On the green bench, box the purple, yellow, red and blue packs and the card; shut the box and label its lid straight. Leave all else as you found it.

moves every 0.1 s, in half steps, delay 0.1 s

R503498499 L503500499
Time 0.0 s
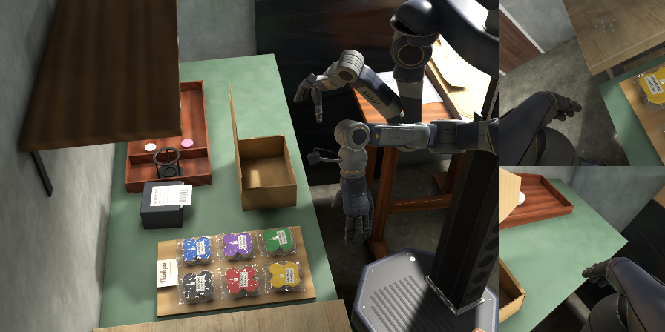C543 R532768603485599493450498586096t515488623i521606624m504606625r487607622l472604602e605777582 L547778496483598509475487596096t515512623i521394624m504394625r487393622l472396602e620748543

L503498499
L499496497
L496494494497502501500
L493490491495506502500
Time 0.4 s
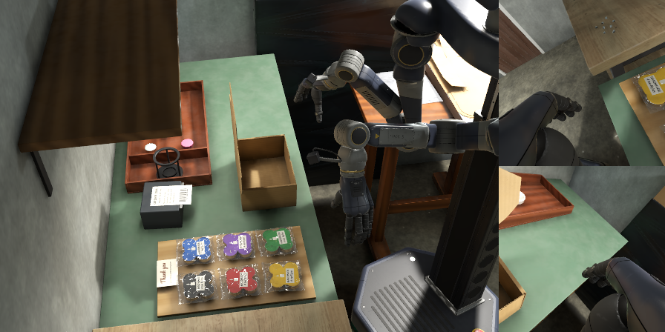C543 R532768603485599493449499586096t515488623i521606624m504606625r487607622l472604602e605777582 L547777496484598509475487596096t515512623i521394624m504394625r487393622l472396602e619748543

L488486486494508504500e495510487
L485482483494508504500e490514483
L484482480492510503500e488514482
L481478477488512502500e487514479
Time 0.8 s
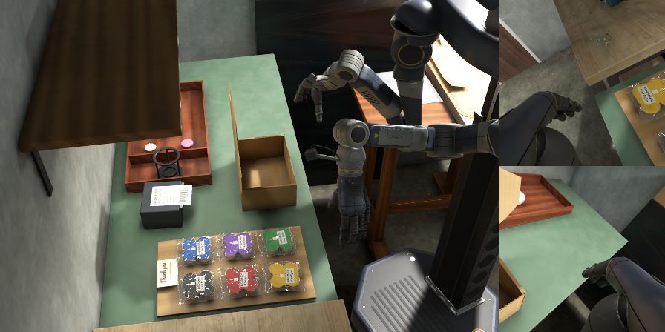C543 R532768603485599493450499586096t515488623i521606624m504606625r487607622l472604602e605776582 L544774493482598505481491598096t515512623i521394624m504394625r487393622l472396602e618750540

L478474476486514503500e486514477
L477472473484516502500e485518474
L477470471482518501500e484520470
L476468470480520500500e484520465
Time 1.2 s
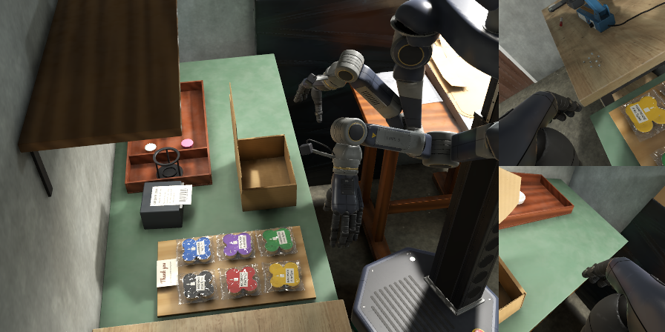C543 R532768603485599493450499586096t515488623i521606624m504606625r487607622l472604602e605777582 L537768486481598495494504600096t515512623i521394624m504394625r487393622l472396602e614754534

L476468470478522500500e486520462
L477468473476524496500e486522460
L478468474474524494500e487522458
L480470474471524492500e489524454
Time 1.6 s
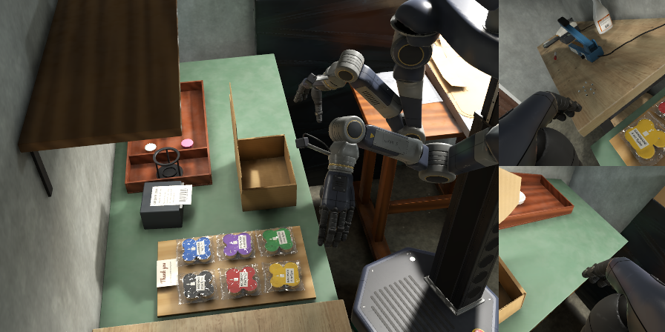C543 R532768603485599493449499586096t515488623i521606624m504606625r487607622l472604602e605776582 L532762480482597482510519598096t515512623i521394624m504394625r487393622l472396602e612757527

L482474475468526489500e493524449
L483480478468528484500e495524448
L486484481466528482500e498524447
L489490485465528479500e503524445
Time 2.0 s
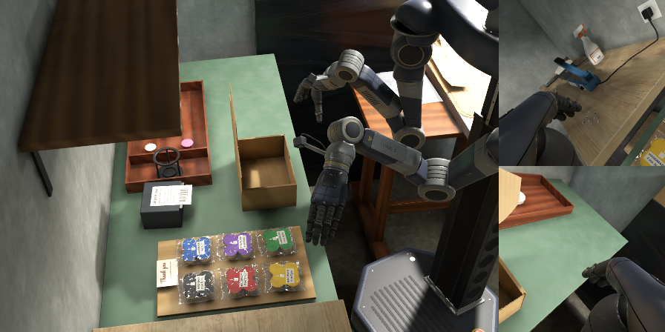C543 R532768603485599493449499586096t515488623i521606624m504606625r487607622l472604602e605777582 L528756474486592463532540586096t515512623i521394624m504394625r487393622l472396602e610762517

L491498490462528476500e508522445
L494506493461528473500e512522444
L498514495461528469500e516522446
L501524498461530464500e520520448
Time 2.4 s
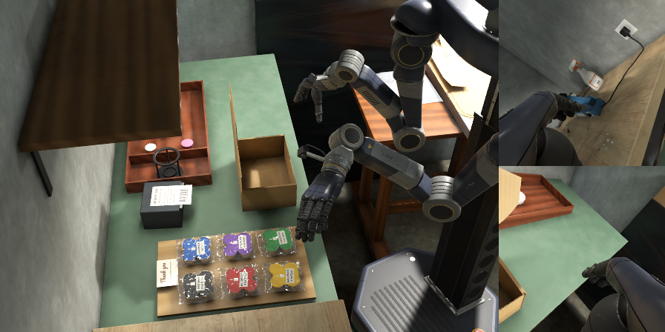C543 R532768603485599493449499586096t515488623i521606624m504606625r487607622l472604602e605777582 L526756472493580440557552563096t515512623i521394624m504394625r487393622l472396602e611767505

L504532502463530463500e524518447
L504536506464530466500e525516450
L500538511469530470500e524512454
L490536513477532477500e520510456
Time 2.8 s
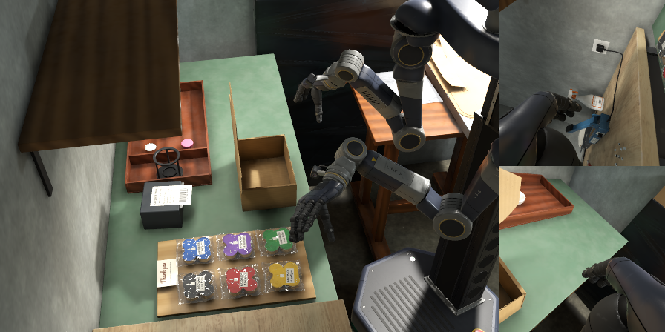C543 R532768603485599493449499586096t515488623i521606624m504606625r487607622l472604602e605777582 L526763472497561421582547533096t515512623i521394624m504394625r487393622l472396602e616771493

L477530519489534491500e516506457
L464520524501536507500e512502455
L451506529514538519500e508498456
L447494534526540526500e504496454
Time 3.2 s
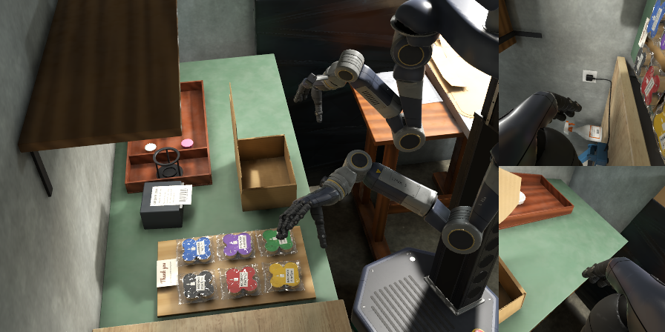C543 R532768603485599493449499586096t515488623i521606624m504606625r487607622l472604602e605777582 L519768476478556420589546507096t515512623i521394624m504394625r487393622l472396602e620773484

L450482538534540532500e501494451
L456472538541540532500e503492447
L467464538540540528500e501488444
L478456536538538522500e499484441
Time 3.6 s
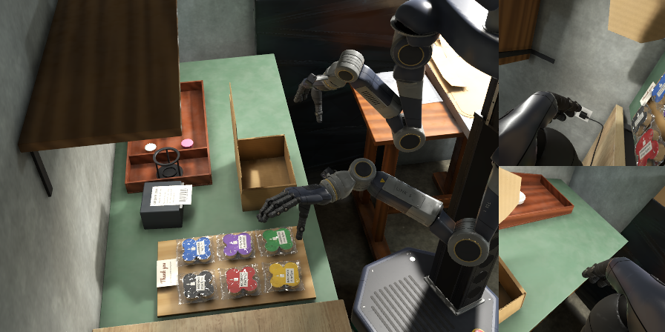C543 R532768603485599493449499586096t515488623i521606624m504606625r487607622l472604602e605777582 L507765486444564448577564496096t515512623i521394624m504394625r487393622l472396602e620771473

L490452530536536517500e499478435
L502450522531536513500e501472429
L515454517525534508500e506466422
L528462512516532502500e510458420
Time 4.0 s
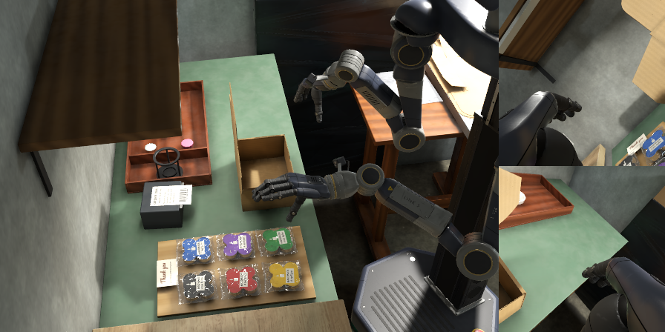C543 R532768603485599493449499586096t515488623i521606624m504606625r487607622l472604602e605777582 L505753494426565486567574493096t515512623i521394624m504394625r487393622l472396602e621765455

L537474505508530497500e516450416
L546490498498528490500e521442413
L552504489486524486500
L553516481476522484500
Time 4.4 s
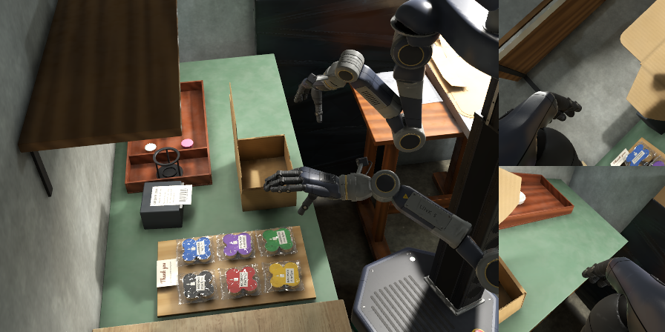C543 R532768603485599493449499586096t515488623i521606624m504606625r487607622l472604602e605777582 L513751495427569500567571481096t515512623i521394624m504394625r487393622l472396602e624757441

L554526475470518483500e526430433
L552532468464516483500e527434446
L551534465462514482500e524434452
L550534462462512482500e522432457
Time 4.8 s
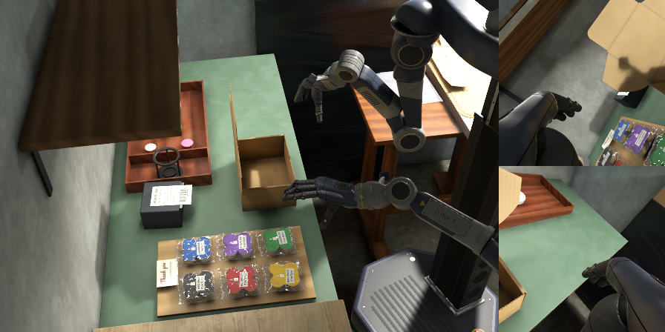C543 R533768603485599493449499586096t515488623i521606624m504606625r487607622l472604602e605777582 L526758487437577490572552454096t515512623i521394624m504394625r487393622l472396602e632739425

L548534462464512483500e521436465
L548530462466512484500e521440470
L547528461468510482500e519444475
L545526465470510483500e517448481
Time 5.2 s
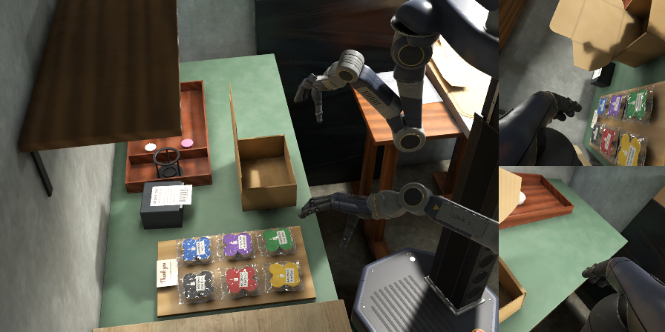C543 R533768603485599493450499586096t515488623i521606624m504606625r487607622l472604602e605777582 L536765479444580476572532438096t515512623i521394624m504394625r487393622l472396602e636729419

L544524468474508485500e515452485
L539522469478506486500e514458486
L535518473482506486500e513466490
L531514478486506488500
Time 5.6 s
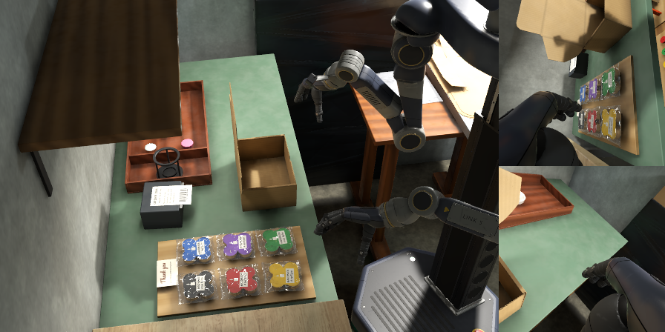C543 R533768603485599493450499586096t515488623i521606624m504606625r487607622l472604602e605777582 L546771471452580463570509429096t515512623i521394624m504394625r487393622l472396602e641718415

L527510483489504491500
L521508487492504494500
L514504493493502495500
L508502497e500498500
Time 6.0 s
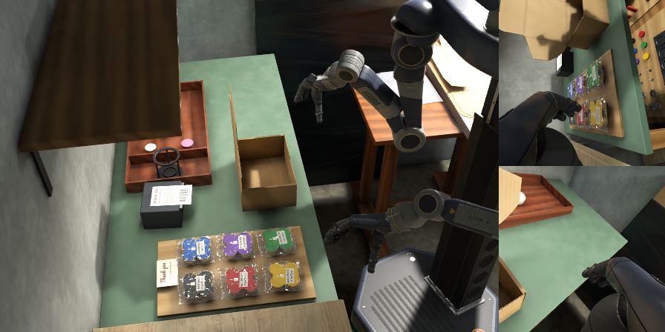C543 R533768603485599493449498586096t515488623i521606624m504606625r487607622l472604602e605777582 L550773467455580459568501427096t515512623i521394624m504394625r487393622l472396602e643713414

hold
hold
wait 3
L503498503
hold
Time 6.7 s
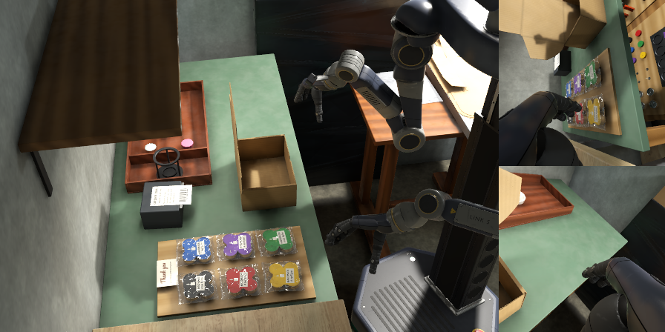C543 R533768603485599493449498586096t515488623i521606624m504606625r487607622l472604602e605777582 L550773467456580459568500427096t515512623i521394624m504394625r487393622l472396602e643713414

hold
hold
Le507518503
Le520546508
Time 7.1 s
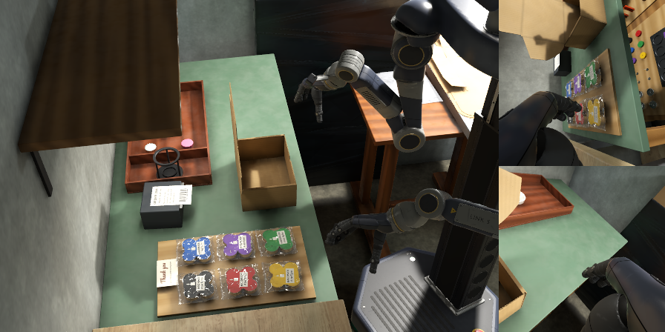C543 R532768603485599493449498586096t515488623i521606624m504606625r487607622l472604602e605777582 L550773467456580459568500427096t515512623i521394624m504394625r487393622l472396602e644715415

Le524562514
Le525566519
Le524570525
Le522572531
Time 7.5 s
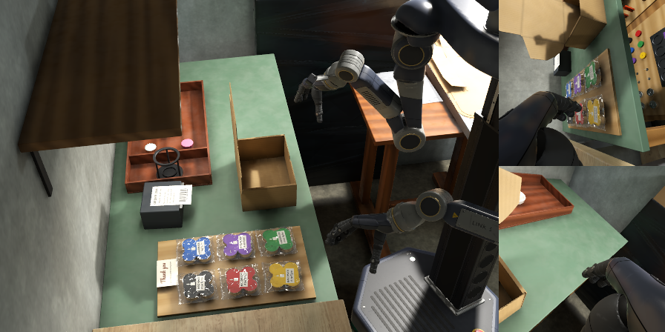C543 R533768603485599493449499586096t515488623i521606624m504606625r487607622l472604602e605777582 L550773467456580459568500427096t515512623i521394624m504394625r487393622l472396602e648725417

Le520570534
Le517560533
hold
hold
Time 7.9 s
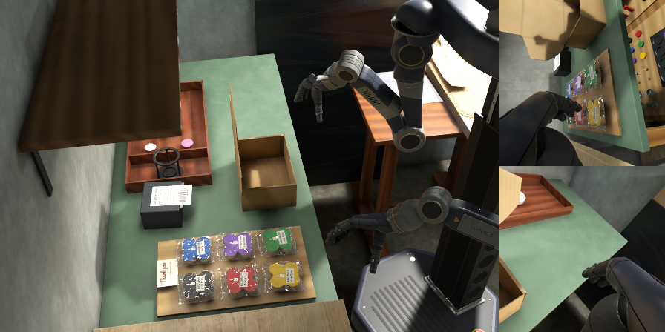C543 R533768603485599493449498586096t515488623i521606624m504606625r487607622l472604602e605777582 L550773467456580459568500427096t515512623i521394624m504394625r487393622l472396602e653740424

hold
B501503495
B504508485
B507515473
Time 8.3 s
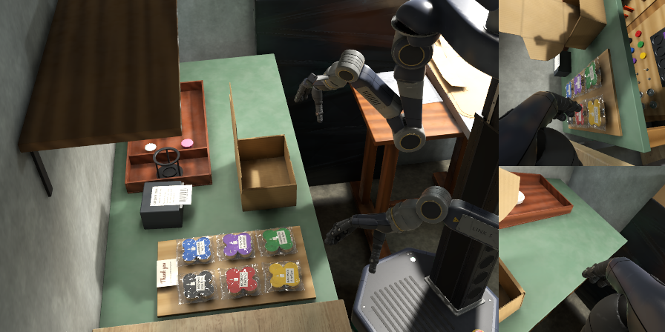C543 R533768604485599493450499587096t515488623i521606624m504606625r487607622l472604602e605777582 L550773468456580459568500426096t515512623i521394624m504394625r487393622l472396602e652740424

B510521461
B514527450
B517532441
B518536434
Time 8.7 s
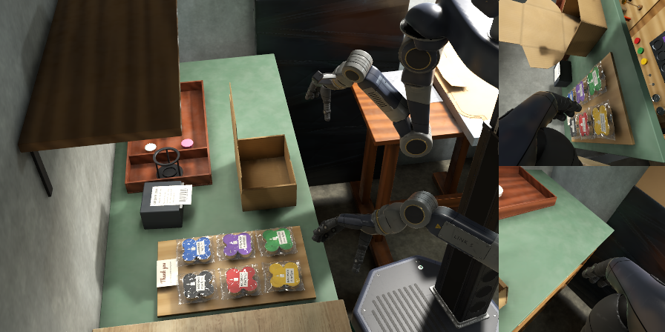C543 R541768606484599495462499593096t515488623i521606624m504606625r487607622l472604602e609777576 L540773468451580465558500418096t515512623i521394624m504394625r487393622l472396602e638740414

B520538429
B521539425
B522540424
B521540425
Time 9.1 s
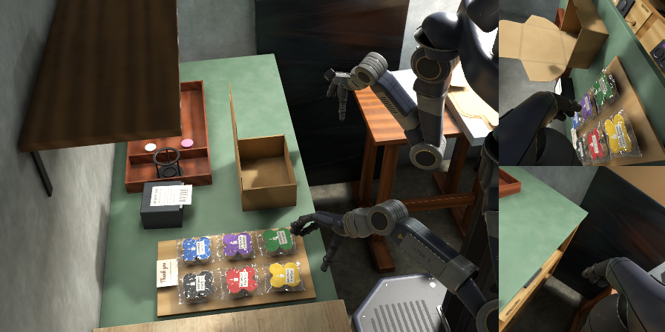C543 R556768606484599499483498599096t515488623i521606624m504606625r487607622l472604602e616777563 L524773473444580477538500408096t515512623i521394624m504394625r487393622l472396602e609740399

B520538429
B518535434
B516531441
B514527450
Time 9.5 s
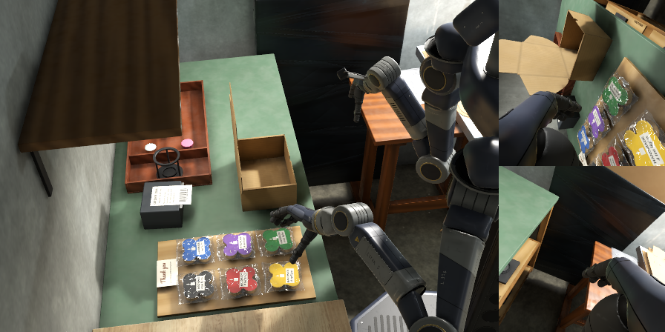C543 R569768604484599502504498600096t515488623i521606624m504606625r487607622l472604602e619777549 L510773480441580489518500402096t515512623i521394624m504394625r487393622l472396602e577740390

B511521461
B507515472
B504508485
hold
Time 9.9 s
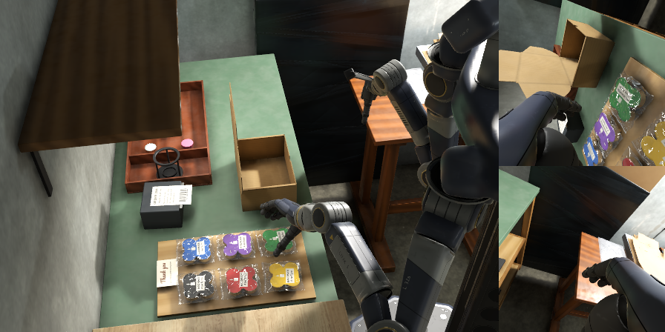C543 R576768602484599504515498599096t515488623i521606624m504606625r487607622l472604602e619777540 L504773485440580496507500400096t515512623i521394624m504394625r487393622l472396602e558740388

hold
hold
hold
hold
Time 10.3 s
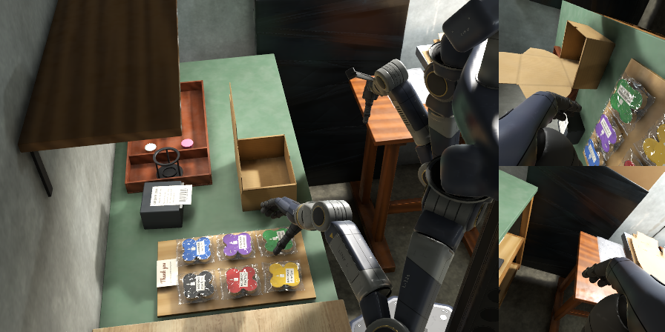C543 R576768602484599504515499599096t515488623i521606624m504606625r487607622l472604602e619777540 L504773486440580496507500400096t515512623i521394624m504394625r487393622l472396602e556740388

hold
hold
hold
L494506510
L481514520
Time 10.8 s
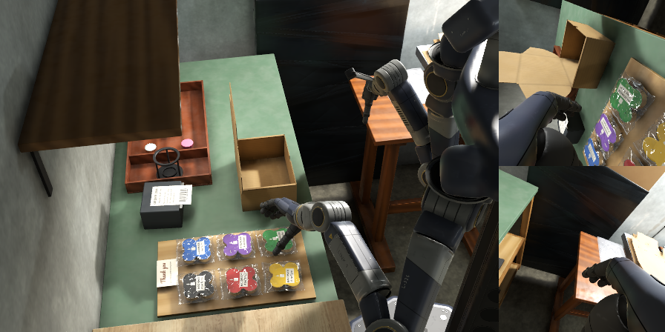C543 R576768602484599504515498599096t515488623i521606624m504606625r487607622l472604602e619777540 L504773486440580496507500400096t515512623i521394624m504394625r487393622l472396602e556741389

L466524536500502500500
L452532547
L447536554500502500500
L450534553
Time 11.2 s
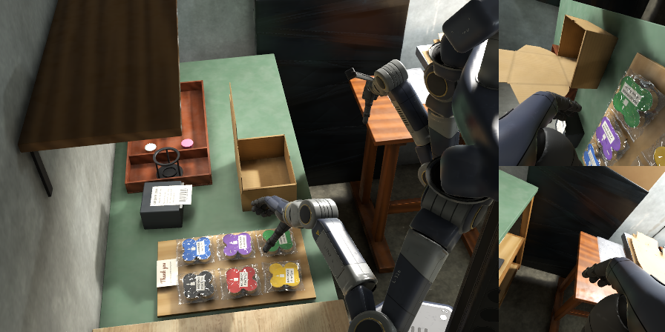C543 R576768602484599504515498599096t515488623i521606624m504606625r487607622l472604602e619777540 L496778492440580496506500400096t515512623i521394624m504394625r487393622l472396602e549743395

L462526540
L476516527501502503500
L488506512
hold
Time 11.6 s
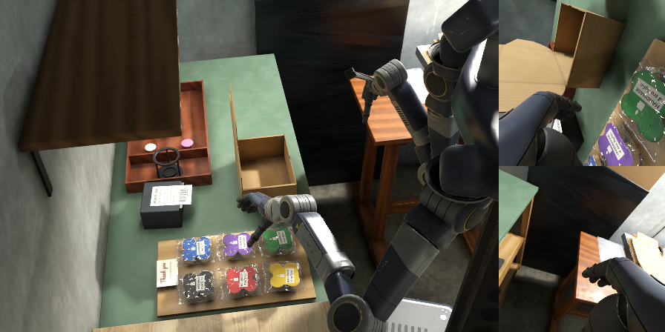C543 R576768602484599504515499599096t515488623i521606624m504606625r487607622l472604602e619777540 L487784502440580497505500400096t515512623i521394624m504394625r487393622l472396602e542744404

hold
hold
L497512497
L490528494
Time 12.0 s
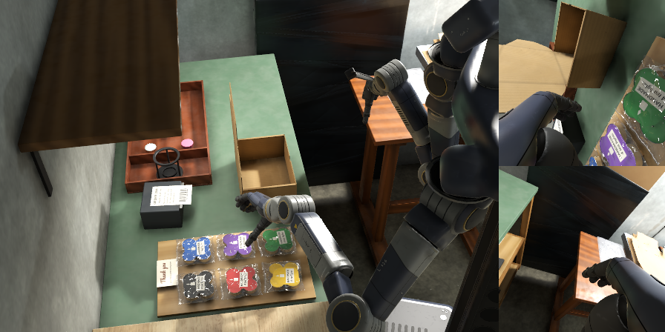C543 R576768602484599504515499599096t515488623i521606624m504606625r487607622l472604602e619777540 L487784502440580497505500400096t515512623i521394624m504394625r487393622l472396602e542745404

L482542490
L479550489
L480550492
L484542496
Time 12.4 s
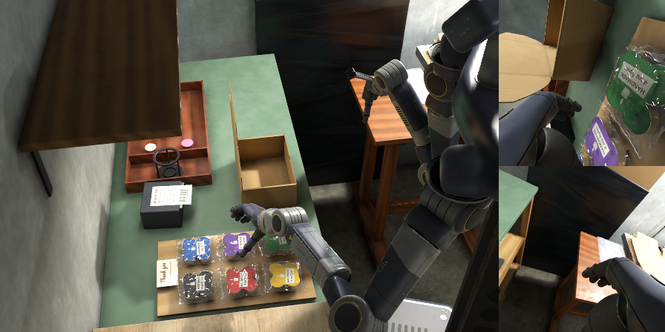C543 R576768602484599504515499599096t515488623i521606624m504606625r487607622l472604602e619777540 L482794500440580497505500400096t515512623i521394624m504394625r487393622l472396602e543746405

L490530498
L494520500
L498510499
hold
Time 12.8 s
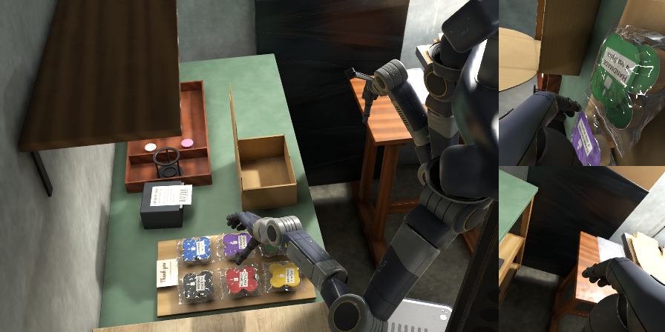C543 R576768602484599504515498599096t515488623i521606624m504606625r487607622l472604602e619777540 L480801500440580497505500400096t515512623i521394624m504394625r487393622l472396602e543748406

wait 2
Lt500496501i500504501m500504500r500504500l500503502
Lt500489501i500512501m500512500r500512500l500509505
Lt500489501i500513501m500512500r500512500
Lt500486500i500512500m500512500r500512500l501509504
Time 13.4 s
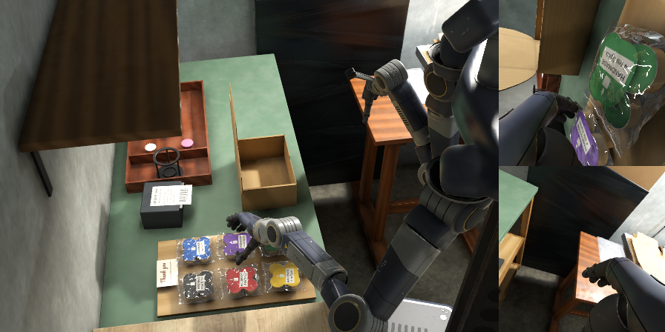C543 R576768602484599504515499599096t515488623i521606624m504606625r487607622l472604602e619777540 L480801500440580497505500400094t515508624i521400625m504399625r488399622l472400604e544748406

Lt500498501i500498500m500512500r500511500l501510503
Lt499495501i500503501m500501500r500503500l500503501
Lt499489501i500507501m500502500
Lt500482502i500509501m500503500r500498500
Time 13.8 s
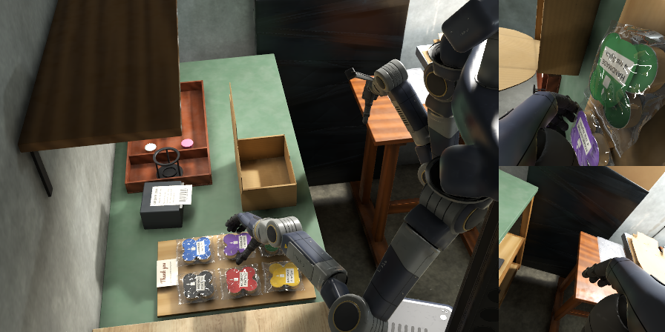C543 R576768602484599504515499599096t515488623i521606624m504606625r487607622l472604602e619777540 L480801500440580497505500400090t516509623i521403625m504404625r488413622l473411609e544748406

Lt500482502i500509501m500505500
L502488501i500509501
L502474501
L505454498
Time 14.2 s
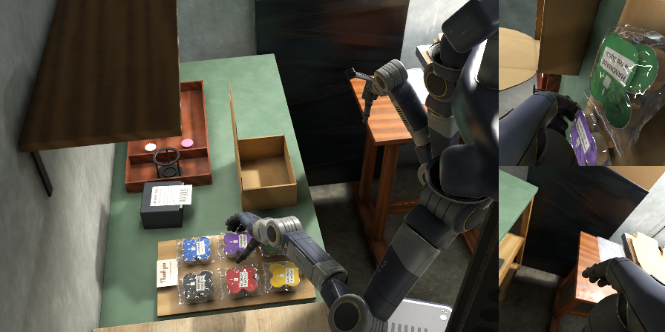C543 R576768602484599504515498599096t515488623i521606624m504606625r487607622l472604602e619777540 L480800500440580497505500400086t515504624i521404625m504403625r488411622l472409608e543748406

L509442493e487470484
L522436483
L540440476499498497500
L560448480500498496500
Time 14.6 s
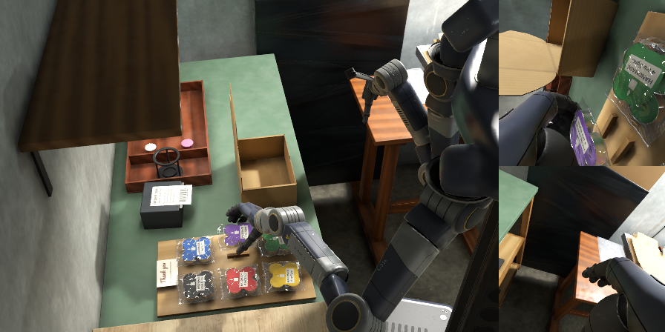C543 R576768602484599504515499599096t515488623i521606624m504606625r487607622l472604602e619776540 L482789498440580497505500400085t515504624i521404625m504403625r488411622l472409608e542742402

L573458491500498496500
L577468513500498496500
L572476534500498496500
L552484558500498496500
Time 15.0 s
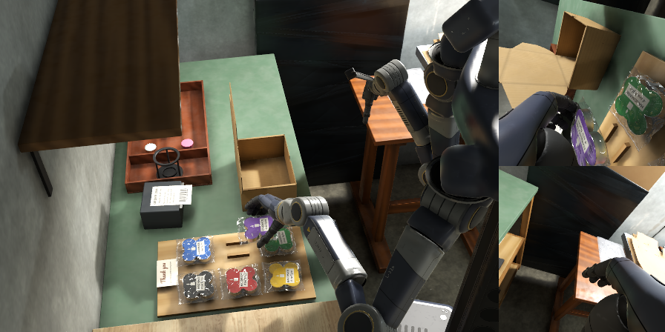C543 R576768602484599504515498599096t515488623i521606624m504606625r487607622l472604602e619776540 L498779497442582496506500400085t515504624i521404625m504403625r488411622l472408608e546745400

L525490575500498496500
L504496588500498496500e446506584
L494498597502498496500e445498592
L489498599502500496500
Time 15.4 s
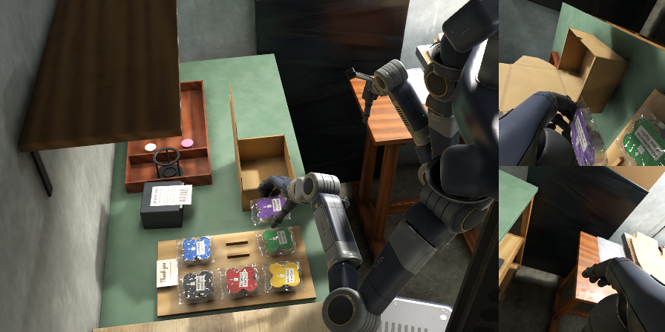C543 R576768602484599504515498599096t515488623i521606624m504606625r487607622l472604602e619776540 L503777512445584495508500400085t515504624i521404625m504403625r488411622l472408608e539747412

L490498598502500496500
L490496598502498496500
L489496599
L487498599501500498500e476472594
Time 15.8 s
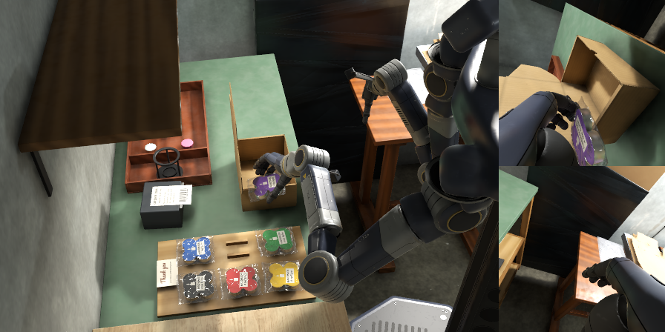C543 R576768602484599504515498599096t515488623i521606624m504606625r487607622l472604602e619777540 L500777536449586495509499400085t515504624i521404625m504403625r488411622l472408608e528744439

L486498596502500496500e484468591
L488496592503498497500e494470588
L489498584503498499500
L491498563503500499500
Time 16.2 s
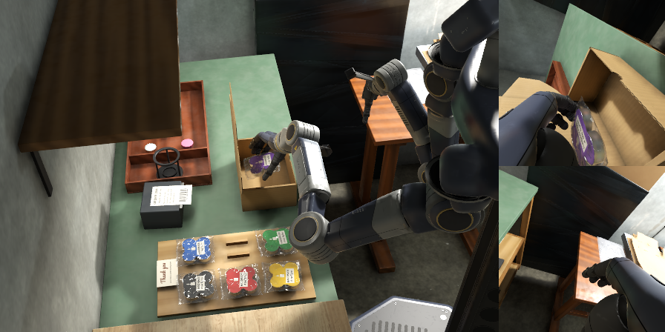C543 R576768602484599504515498599096t515488623i521606624m504606625r487607622l472604602e619776540 L498777555451587494510499401085t515504624i521404625m504403625r488411622l472408608e526739455

L494496541
L495496517502500501500
hold
hold
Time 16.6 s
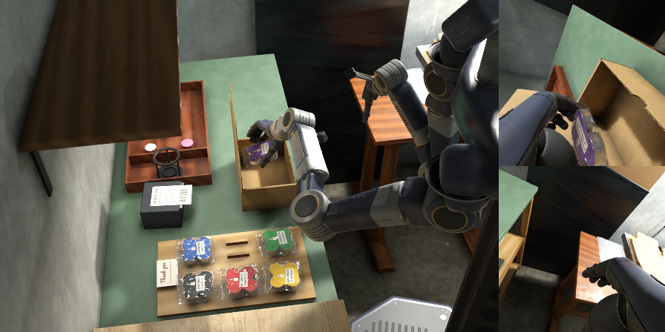C543 R576768602484599504515499599096t515488623i521606624m504606625r487607622l472604602e619776540 L496777566452587494511499401085t515504624i521404625m504403625r488411622l472408608e527735465

hold
hold
hold
hold
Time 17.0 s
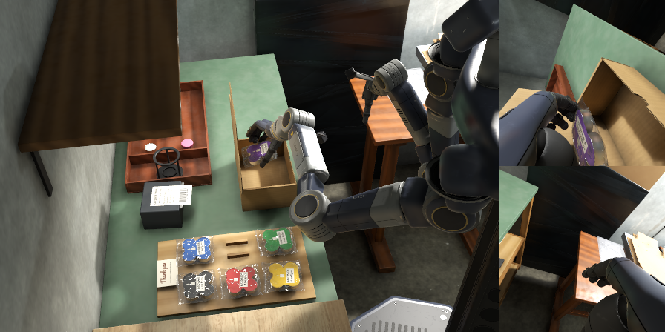C543 R576768602484599504515499599096t515488623i521606624m504606625r487607622l472604602e619776540 L496777566452587495511500401085t515504624i521404625m504404625r488411622l472408608e527735465

L502498496
hold
hold
hold
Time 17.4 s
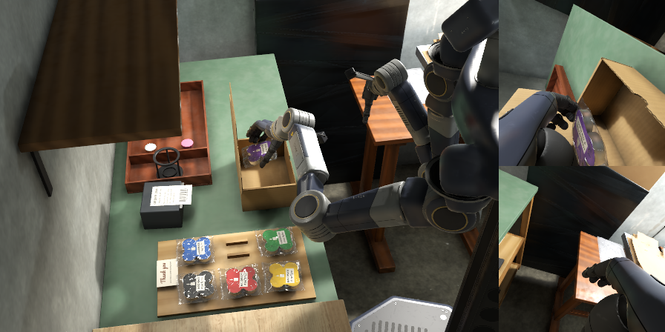C543 R576768602484599504515499599096t515488623i521606624m504606625r487607622l472604602e619776540 L496777565452587495511500401084t515503624i521404625m504404625r488411622l472408608e527736464

L501514498
L499532497
L499552497
L502564496
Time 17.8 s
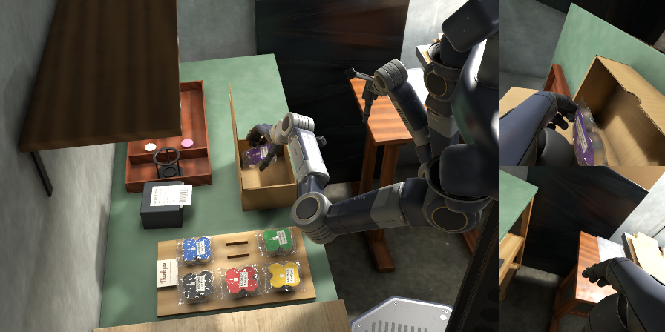C543 R576768602484599504515499599096t515488623i521606624m504606625r487607622l472604602e619776540 L495782565452587495511500401084t514503624i522404625m504405625r488411622l472408608e528737464

L502570496e514522504
L499568497e513518505
L499558497
L501546498
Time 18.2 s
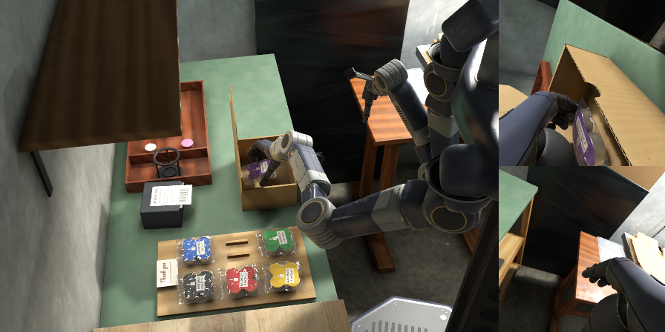C543 R576768602484599504515499599096t515488623i521606624m504606625r487607622l472604602e619777540 L495797565452587494511500401084t515503624i522404625m504405625r488411622l472408608e531742465

L503532497
L502520496
L501510498
hold
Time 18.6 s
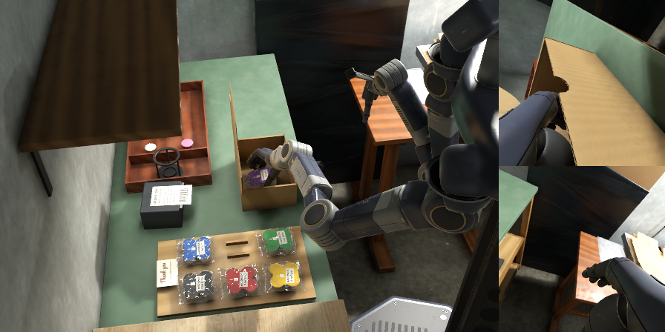C543 R576768602484599504515499599096t515488623i521606624m504606625r487607622l472604602e619777540 L495804565452587495511500401084t515503624i522404625m504405625r488411622l472408608e533745466

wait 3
L503496497l501501500
Lt501490501i499505501m500500501r500497500l500498500
L501494498t501500501i499498501m500494501r500491501l500492497
L501490498t501508499i500492499m500490500r500486500l499488495
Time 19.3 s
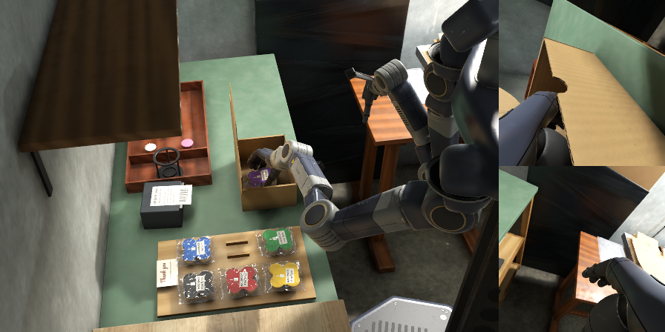C543 R576768602484599504515499599096t515488623i521606624m504606625r487607622l472604602e619777540 L495804565452587495511500401084t515503624i521404625m504405625r488410622l472409608e533745466

L501482498t500508499m500490500r500490500l500490495
L503470497t500507498i500494498r500492499
L505450498t500503500i500497500m500498500
L507430499
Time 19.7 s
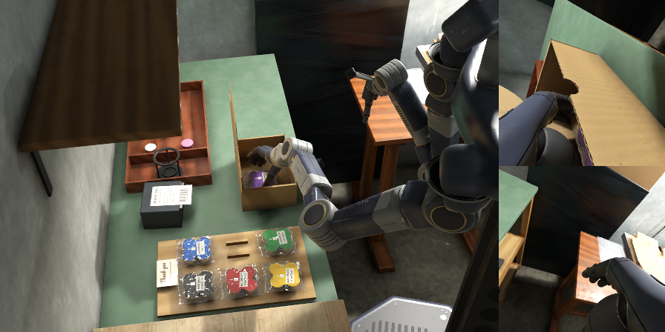C543 R576768602484599504515499599096t515488623i521606624m504606625r487607622l472604602e619777540 L496800565452587495511500401096t515512623i521395624m504394626r487396622l472396603e532744465

L509420499t500499500e479470498
L508420497e477466497
L509428484
L513442469
